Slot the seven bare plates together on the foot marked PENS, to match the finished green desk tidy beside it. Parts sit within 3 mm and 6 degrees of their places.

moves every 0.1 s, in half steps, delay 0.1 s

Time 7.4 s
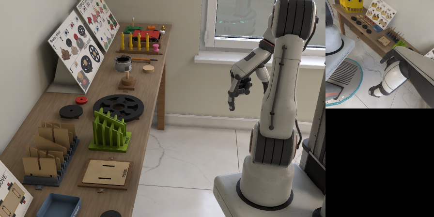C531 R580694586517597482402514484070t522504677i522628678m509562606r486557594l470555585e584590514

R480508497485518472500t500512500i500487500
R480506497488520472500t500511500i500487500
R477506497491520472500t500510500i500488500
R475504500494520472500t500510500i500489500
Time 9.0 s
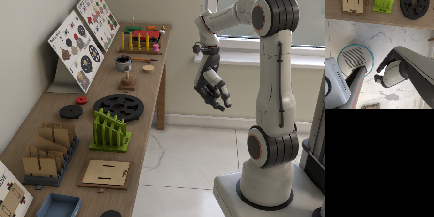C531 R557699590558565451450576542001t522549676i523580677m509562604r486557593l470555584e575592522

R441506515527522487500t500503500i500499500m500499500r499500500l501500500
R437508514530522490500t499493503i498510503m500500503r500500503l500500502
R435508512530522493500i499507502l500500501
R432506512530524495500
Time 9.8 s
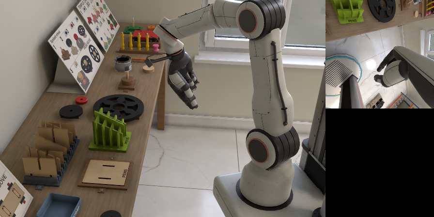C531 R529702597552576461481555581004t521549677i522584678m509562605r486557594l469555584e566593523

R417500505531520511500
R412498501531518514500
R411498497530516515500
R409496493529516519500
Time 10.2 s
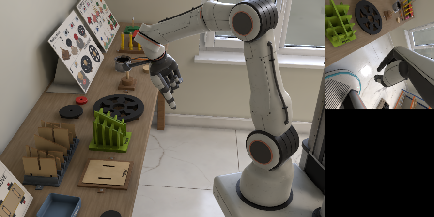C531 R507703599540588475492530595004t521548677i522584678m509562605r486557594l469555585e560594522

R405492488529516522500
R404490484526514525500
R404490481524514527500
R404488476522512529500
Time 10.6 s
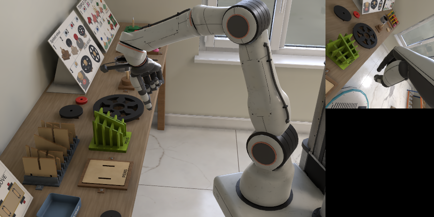C531 R488702598526596489499512599004t521548677i522584678m509562605r486557594l469555585e556595520

R403486470520510531500
R405484466519510532500
R406482462517510534500
R409482456515508534500
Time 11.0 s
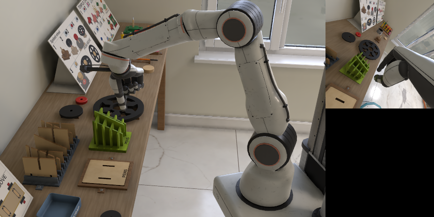C531 R466700593504600503507497600004t521548677i522584678m509562605r486557594l469555585e552595517

R412480453512506534500
R414480447508504535500
R416478443505504535500
R420478439505504535500
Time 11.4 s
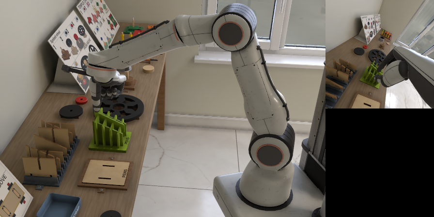C531 R445696583480597513514490599004t521548677i522584678m509562605r486557594l469555585e549596514

R423478436503502534500
R428478433500502534500
R431476430498500534500
R440478433498500531500
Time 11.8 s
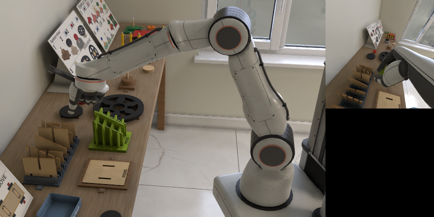C531 R426691570457589516519491598004t521548677i522584678m509562605r486557594l469555585e545597510

R450480440496500527500
R461484451496498521500
R474488464496498516500
R488492480
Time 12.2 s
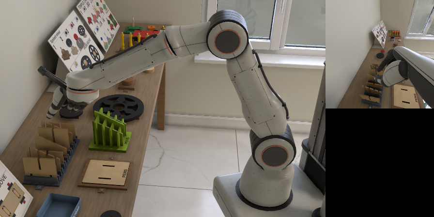C531 R414687556441579515520497598004t521548677i522584678m509562605r486557594l469555585e543598506

R497496494499500504500
hold
hold
hold
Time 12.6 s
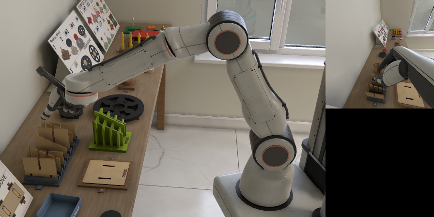C531 R411686554437577514520499598004t521548677i522584678m509562605r486557594l469555585e543598506

hold
R504496501
hold
R504496501
hold
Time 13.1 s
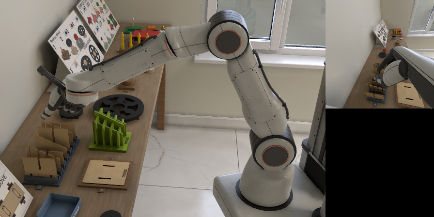C531 R412686554437577514520499598004t521548677i522584678m509562605r486557594l469555585e543598506

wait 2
R503502500
R503512500e500514500
R503526500e500530500
R503540500e500540500
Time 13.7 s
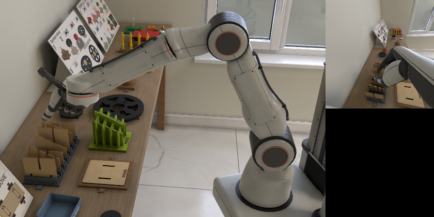C531 R412688554437577514520499598004t521548677i522584678m509562605r486557594l469555585e543599506

R503548500e497544500
R503548500e497544500
R501544499e497544500
R501540499e500542500
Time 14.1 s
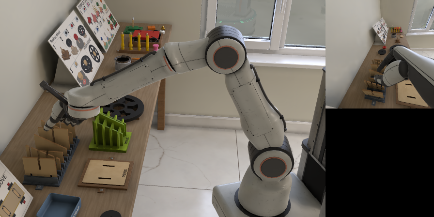C531 R412698554437577514520499598004t521548677i522584678m509562605r486557594l469555585e543608506

R501538501e500542500
R501538501e501542501
R503538500e503542500
R503540500e501542499
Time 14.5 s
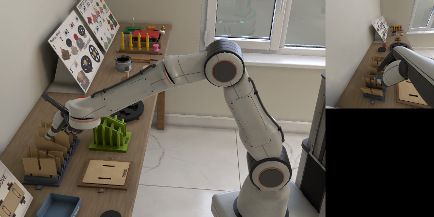C531 R412709554437577514520499598004t521548677i522584678m509562605r486557594l469555585e543620506

R503538500e500540500
R503532500e503538500
R503518500e506530500
hold
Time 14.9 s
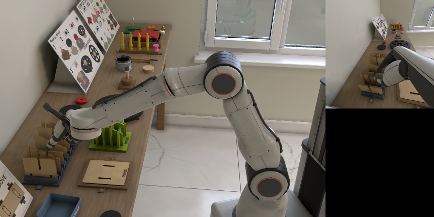C531 R412716554437577514520499598004t521548677i522584678m509562605r486557594l469555585e544628506

hold
hold
hold
hold
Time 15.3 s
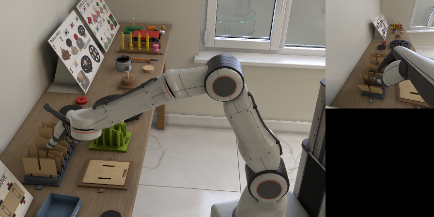C531 R412715554437577514520499598004t521548677i522584678m509562605r486557594l469555585e544628506

R494510500
R484520502
R480524500
R480524500
R480524500
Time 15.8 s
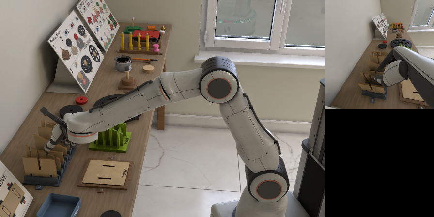C531 R408720554437577514520499598004t521548677i522584678m509562605r486557594l469555585e538631506

R482526502
R484522502500500500500
R487518502
R489516503
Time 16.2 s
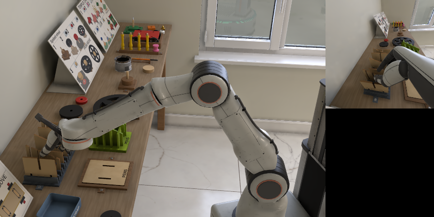C531 R404725554438577514520499598004t521548677i522584678m509562605r486557594l469555585e534633506

R489514503
R493508502
hold
hold
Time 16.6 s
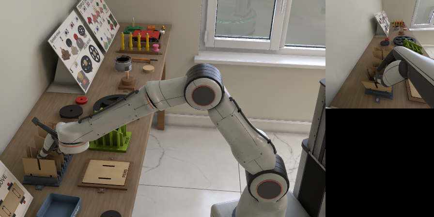C531 R402728555438577514520499598004t521548677i522584678m509562605r486557594l469555585e531635507

hold
hold
Rt500504500i500498500
Rt500506500i500496500
Rt500506500i500495500
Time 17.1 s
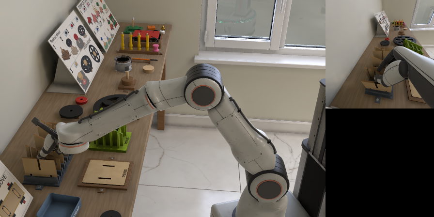C531 R402728555438577514520499598001t521550677i522583678m509562605r486557594l469555585e531635507

Rt500506500i500495500
Rt500505500i501495500
Rt501505498i501495498
Rt502517493i503483493m500500497r500500497l501501497
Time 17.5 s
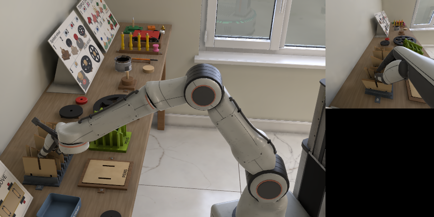C531 R402728555437577514520499598000t521555678i523579679m509562605r486557594l469555585e531635507

Rt503529487i505472487m500499495r500500496l501501496
R501494501t504532486i506469486r500500496
R501478501m500500495r500500496l501501496
R503462500m500500496r500500496
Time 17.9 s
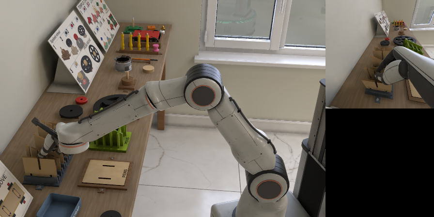C531 R402728555438577514520499598000t522557676i524578678m509561601r486557590l470556581e531635507

R511450500497500500500m500500496r500500496l501501497
R523450500494500497500m500500496r499501496l500501497
R551456502489498497500
R581468500484498496500m500500496r500501496l500501497
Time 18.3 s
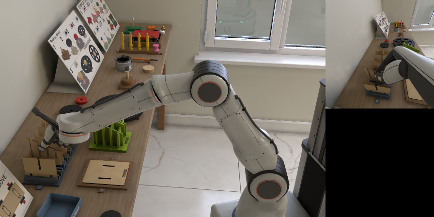C531 R404719555438577512520501598000t521557676i523578678m509562596r486558585l470558577e536632507

R600480500484500496500m500500496r500501496l500501497
R606490500484500496500
R606502500483498495500m500501497r499502498l500501498
R605508501484498493500
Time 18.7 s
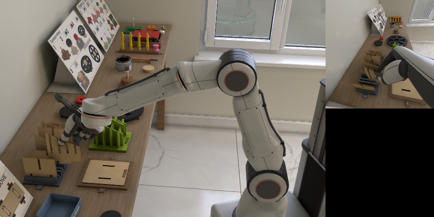C531 R426715554440580502520513597000t521557676i523578678m509562591r486559580l469559573e559622507

R603516500486500495500
R598524500486500495500
R579530502486500495500
R559532502489500494500
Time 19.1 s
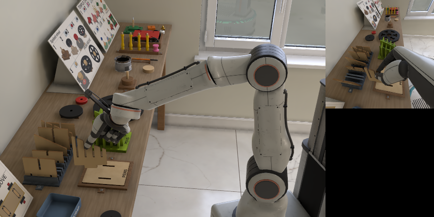C531 R445718554442581494519521596000t521557676i523578678m509563590r486560580l469560572e572620505

R537532500493500496500
R520528500
R507516501
hold
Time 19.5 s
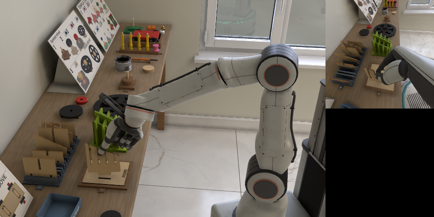C531 R454725554443582489520526594000t521557676i523578678m509563590r486560580l469560572e577619505

R500500500499500499500
R501500499
hold
hold
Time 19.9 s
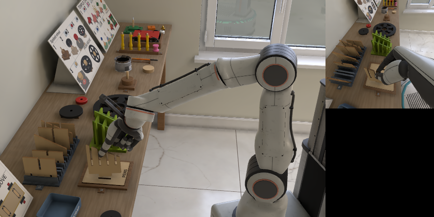C531 R454725554444582488520527594000t521557676i523578678m509563590r486560580l469560572e577619505

hold
hold
hold
hold
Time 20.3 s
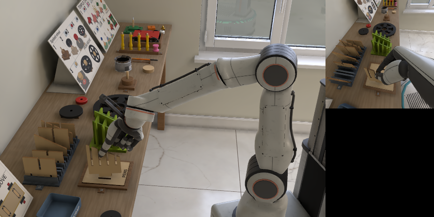C531 R454725554444582488520527594000t521557676i523578678m509563590r486560580l469560572e577619505

hold
R499500499
hold
hold
hold
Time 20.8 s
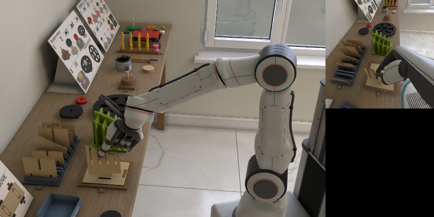C531 R454726554444582488520527594000t521557676i523578678m509563590r486560580l469560572e576619505

R500502500
R500506500501500501500
R501510499
R501510499
R500508500
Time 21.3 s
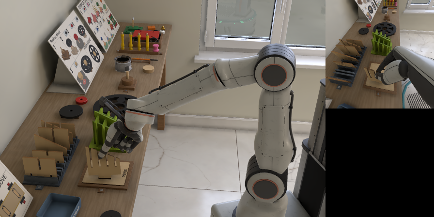C531 R454727554443582489520526594000t521557676i523578678m509563590r486560580l469560572e575619505

R500506503
R503504506
R503504506
R501502504503500500500
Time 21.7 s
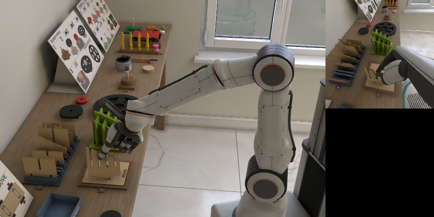C531 R454728555443582489520527594000t522557676i523578678m509563590r486560580l469560572e575619505

R500500503506500500500
R500500500506500500500
R499500496508500500500
R498500490510500498500
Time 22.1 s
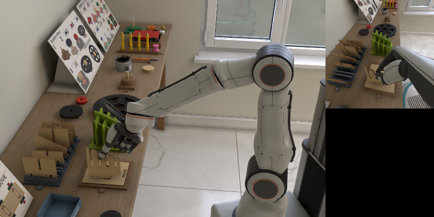C531 R454728555443582492520523595000t522557676i523578678m509563590r486560580l469560572e575619505

R497498489510500498500
R497498486511500500500
R497500486511500500500
R497500486510500501500
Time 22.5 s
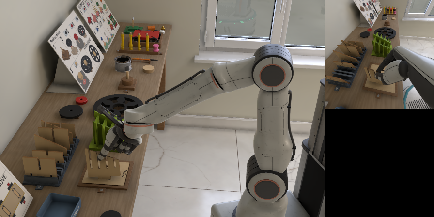C531 R453728553444583498520515597000t522558676i523578678m509563590r486560580l469560572e574620505

R498500487509500503500
R504502487510500504500
R507502487511500506500
R507502487510502507500
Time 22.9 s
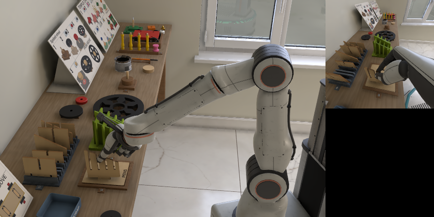C531 R453729550442582505519508598000t522557676i523578678m509563590r486560580l469560572e573620504

R507504487510500507500
R506504489510500507500
R506506489510500507500
R507506490510500504500
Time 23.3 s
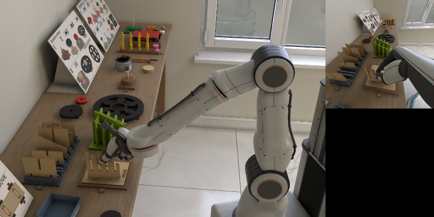C531 R454729548438578511520501598000t521557676i523578678m509563590r486560580l469560572e573620504

R506508494506500503500
R501506499
R500506500
hold
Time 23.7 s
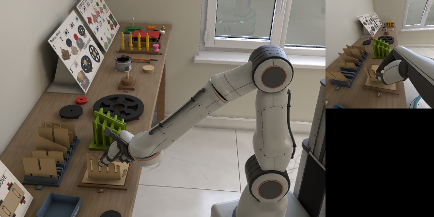C531 R455730547436576515520498598000t521557676i523578678m509563590r486560580l469560572e572620504

hold
R500500500500500500500
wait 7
Rt504525490i505473488m500501499r500501499
Rt501511497i502488496m500501500l499500500
Rt500499500i499500500m500499500r501500500
Ri499501500m500499500
R500500500t500499500i500502500
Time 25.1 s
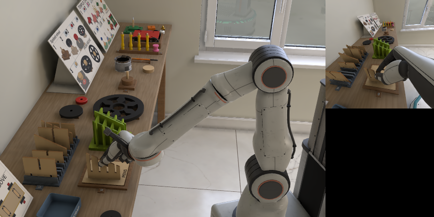C531 R455730547436576515520498598000t521555676i523579678m509563589r486560579l468560572e572620504

Rt500499499i500502499r499500500l501500500
Rt500498499i500503499
Rt500498500
Rt500498500m500500501r500500501l501500501
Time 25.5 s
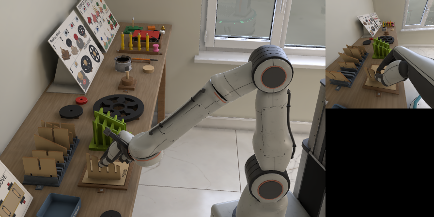C531 R455730547437576515520498598000t521554676i523582677m509563589r486560579l468560572e572620504

R500488500499500499500t500498501i499500501m500497505r500497504l501498505
R499474501t500498501i499500501m500499510r500498509l502496507
R489456511499500496500m500499508r500499506l501498504
R475446526498500493500t500499500r500500504l501498505
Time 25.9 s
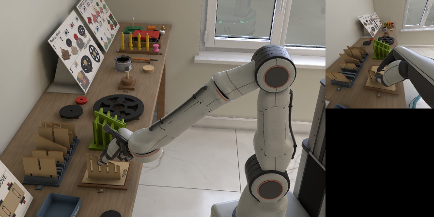C531 R454725548438577514520498598000t521551677i522583678m509561598r486558587l469556578e575619504

R454444544500500492500m500500503r500500503l501498504
R440450559501500490500m499500503l501498504
R430462566500500489500m499500503r500500503l500500503
R427470569500502492500m500500503r500500503
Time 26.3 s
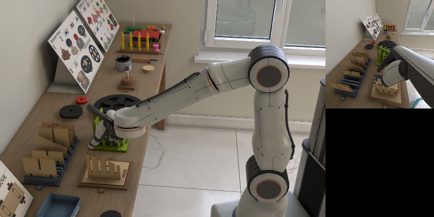C531 R442715559444582513519498598000t521550677i522583678m509561601r486558591l470555583e567620505

R425478572500502492500m500500503r500500503l500501502
R426484570501500493500m500501503
R425488569501500493500
R423492570501500493500
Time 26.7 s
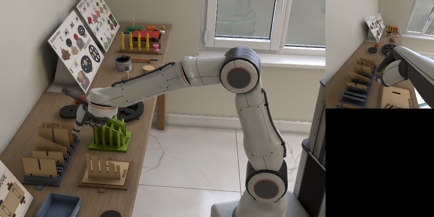C531 R426712574450586512519497598001t521550677i522583678m509562605r486558593l469556585e550625511

R423500570500502494500
R423506570500502494500
R429514562501500493500
R436518555501500493500
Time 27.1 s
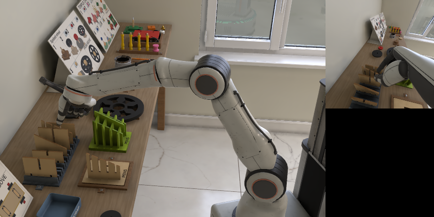C531 R411713587456589512520497598001t521550677i522583678m509562605r486558593l469556585e536633517

R451522536501500496500
R469522520503500497500
R486516509
hold
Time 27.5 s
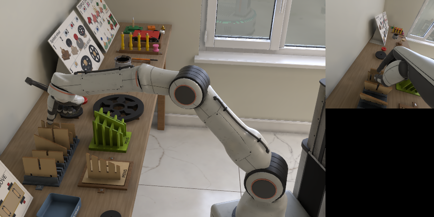C531 R402718594460591511519496598001t521550677i522583678m509562605r486558593l469556585e523644522

hold
hold
hold
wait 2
R503496497
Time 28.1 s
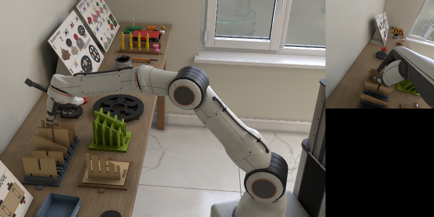C531 R401718594460591512519495598001t521550677i522583678m509562605r486558593l469556585e523645522

hold
hold
R503496500
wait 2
R499506499
R494516500497500500500
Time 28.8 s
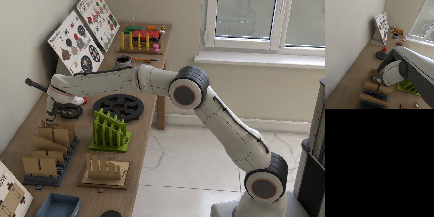C531 R401718594459591512519495598001t521550677i522583678m509562605r486558593l469556585e523645522

R493522502
R494520503
R493516502
R493514502
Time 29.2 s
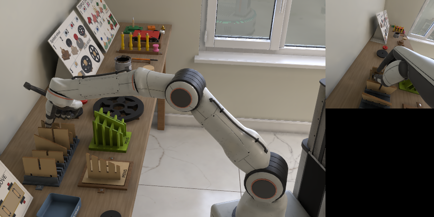C531 R400723595460591511519497598001t521550677i522583678m509562605r486558593l469556585e521647523

R497510500
hold
hold
hold
